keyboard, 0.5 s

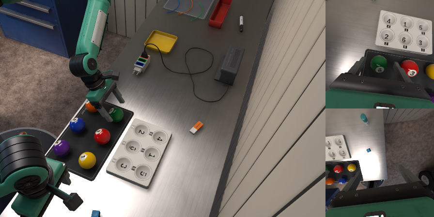R -206 660 222, 0 100 0, -30 0 -95, 110. L -122 863 649, 46 87 -19, -38 0 -93, 85. Camera 927, 5 79 61, 100 -6 0

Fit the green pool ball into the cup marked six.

L> f25
